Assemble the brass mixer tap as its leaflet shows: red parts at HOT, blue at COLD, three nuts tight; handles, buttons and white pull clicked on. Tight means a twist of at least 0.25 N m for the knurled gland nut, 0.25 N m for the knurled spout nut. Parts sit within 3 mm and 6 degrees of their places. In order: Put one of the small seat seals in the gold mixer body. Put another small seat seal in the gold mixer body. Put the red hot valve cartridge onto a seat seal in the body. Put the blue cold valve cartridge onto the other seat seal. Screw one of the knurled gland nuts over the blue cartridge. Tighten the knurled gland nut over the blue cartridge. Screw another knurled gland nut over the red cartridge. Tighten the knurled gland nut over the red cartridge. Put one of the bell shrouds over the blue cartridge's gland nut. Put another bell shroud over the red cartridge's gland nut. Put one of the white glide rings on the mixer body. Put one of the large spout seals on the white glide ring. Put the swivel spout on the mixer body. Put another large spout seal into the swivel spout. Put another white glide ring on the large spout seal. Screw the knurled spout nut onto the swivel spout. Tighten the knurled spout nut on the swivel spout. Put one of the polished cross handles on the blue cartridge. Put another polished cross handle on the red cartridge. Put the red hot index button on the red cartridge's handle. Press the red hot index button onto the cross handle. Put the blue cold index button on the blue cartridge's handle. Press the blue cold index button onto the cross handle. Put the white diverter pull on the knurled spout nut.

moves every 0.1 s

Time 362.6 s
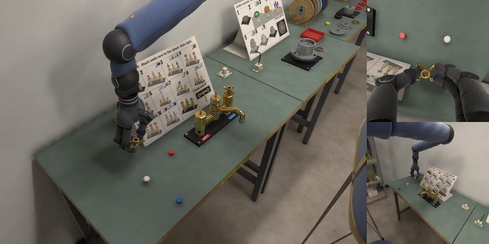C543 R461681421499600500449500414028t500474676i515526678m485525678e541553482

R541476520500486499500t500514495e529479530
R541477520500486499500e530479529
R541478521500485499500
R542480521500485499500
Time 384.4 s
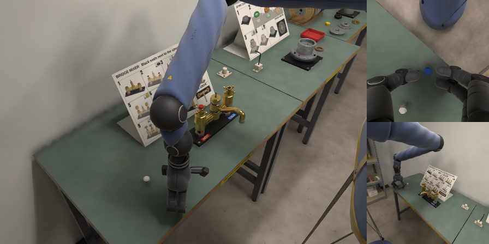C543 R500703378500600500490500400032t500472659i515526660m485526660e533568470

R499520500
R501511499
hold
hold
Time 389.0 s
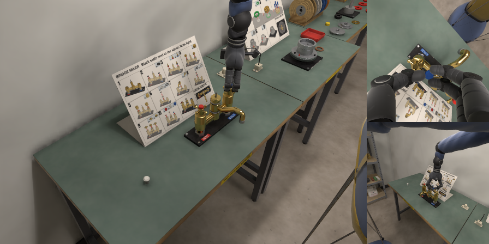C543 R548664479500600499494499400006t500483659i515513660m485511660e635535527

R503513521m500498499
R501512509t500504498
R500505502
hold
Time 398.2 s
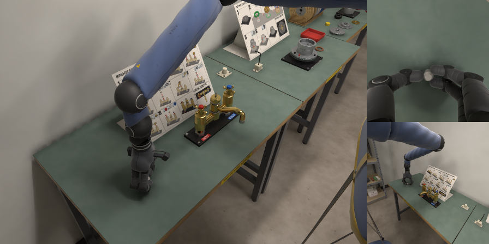C543 R472705397500600500477500403011t500481658i515514660m485515660e534567471

Ri500497498
R501498498t500506498i500495498m500494498
R501492498
R501484501t500506498
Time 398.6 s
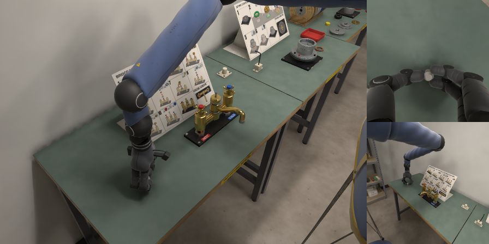C543 R472704397500600500477500403010t500481658i515514660m485514660e534567471

R503475509e505481511
R507470518m500494497
R512468528t500507497i500494497m500493497
R516469535t500508496m500493496
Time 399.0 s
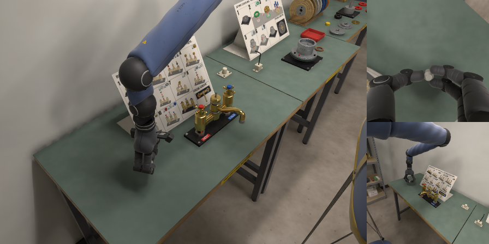C543 R475692405500600500477500403010t500482658i515513660m485514660e539558479

R518471538i500493496m500492496
R521473538e529480530
R523473537e530479529
R524474536e532480528
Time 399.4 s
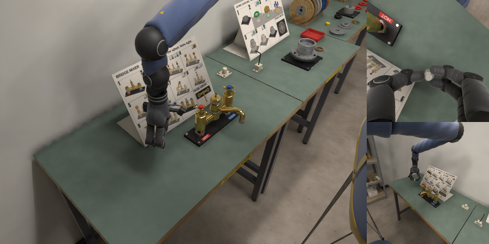C543 R485679425499600500477500403009t500482658i515513659m485514660e552548493

R526476537e536483529
R528476537e539483529
R531479535e540485527
R531477534
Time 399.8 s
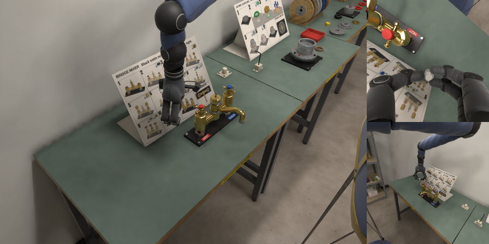C543 R497669441499600500477500403009t500482658i515513659m485514660e569540506

R533479533
R534479532
R536480530e547488521
R538482529e548489519
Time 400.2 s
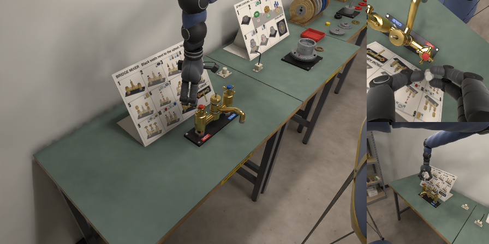C543 R513661456499600500477499403009t500482658i515513659m485514660e590534516

R539484528e549492517
R541487526e551495516
R538493522e548499514
R533499517e538502509
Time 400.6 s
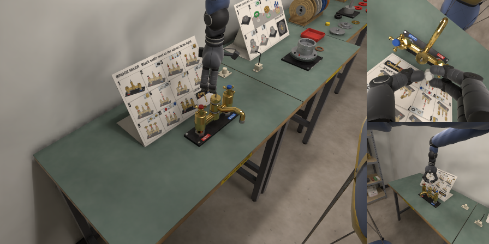C543 R530657467500600499477499403009t500482658i515513659m485514660e611532523

R522507510
R511511504
R504508500
R501502499
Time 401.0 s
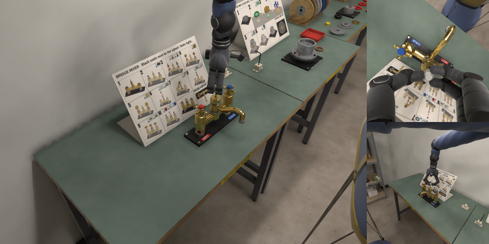C543 R534661470500600500477500403009t500482658i515513659m485514660e617534524

R500499499
hold
hold
R501499499
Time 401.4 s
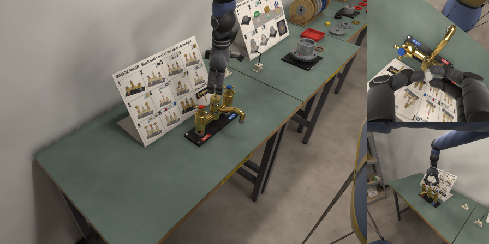C543 R534661470500600500477500403009t500482658i515513659m485514660e618534524

R501501499
R500503499
R500504499
R501505498
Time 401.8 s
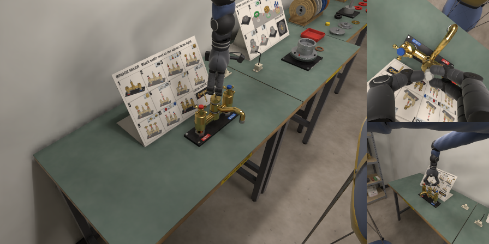C543 R534663470500600500477500403009t500482658i515513659m485514660e617535524

R501505498
R501506499501500501500
R500506499
R500506499
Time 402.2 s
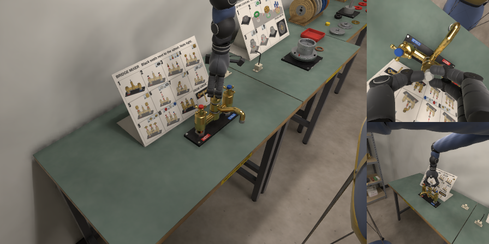C543 R534666470500600500477500403008t500482657i515513659m485513659e617536524

R501506499
R501506499
hold
hold
R501502499
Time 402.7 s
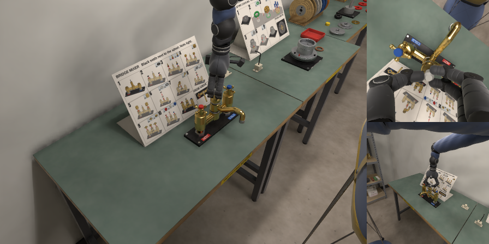C543 R534666470499600500477500403008t500482657i515513658m485513658e617537524

R501499499
R501498498
R501497498
hold
